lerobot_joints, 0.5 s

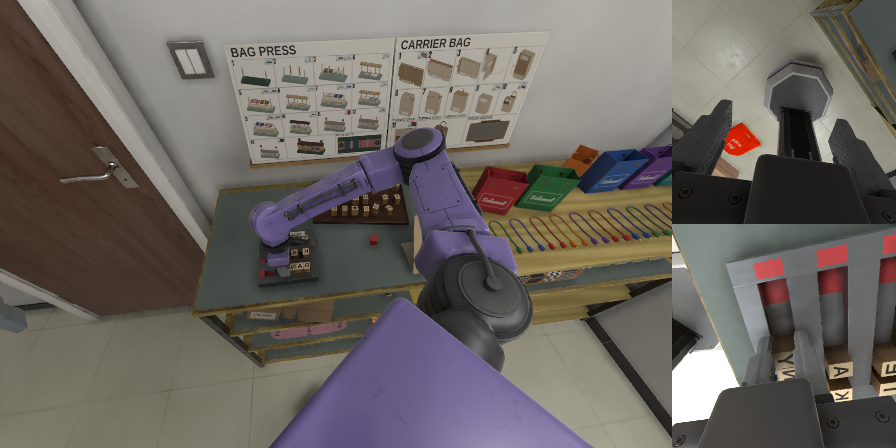R joints 92 53 65 111 -75 -80 30, 453 -211 52, 0 1 -100, 78 -63 0, 21. L joints 152 41 54 106 98 110 -166, 427 176 406, 0 0 -100, 0 -100 0, 94. Torso joints 778. Head -46 51. Camera 103 -55 689, 44 -45 -78, -72 -69 0
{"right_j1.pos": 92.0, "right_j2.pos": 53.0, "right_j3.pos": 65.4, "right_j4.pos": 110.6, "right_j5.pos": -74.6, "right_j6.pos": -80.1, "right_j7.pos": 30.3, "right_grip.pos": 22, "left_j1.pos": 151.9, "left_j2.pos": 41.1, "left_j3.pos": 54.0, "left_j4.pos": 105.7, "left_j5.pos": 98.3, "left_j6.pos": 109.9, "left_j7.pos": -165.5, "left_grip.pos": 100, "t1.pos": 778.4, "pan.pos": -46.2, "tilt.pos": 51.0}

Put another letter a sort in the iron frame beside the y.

{"right_j1.pos": 94.4, "right_j2.pos": 54.3, "right_j3.pos": 65.6, "right_j4.pos": 112.2, "right_j5.pos": -72.2, "right_j6.pos": -82.2, "right_j7.pos": 30.8, "right_grip.pos": 35, "left_j1.pos": 152.0, "left_j2.pos": 41.1, "left_j3.pos": 54.1, "left_j4.pos": 105.8, "left_j5.pos": 98.3, "left_j6.pos": 109.9, "left_j7.pos": -165.5, "left_grip.pos": 100, "t1.pos": 778.4, "pan.pos": -46.2, "tilt.pos": 51.0}
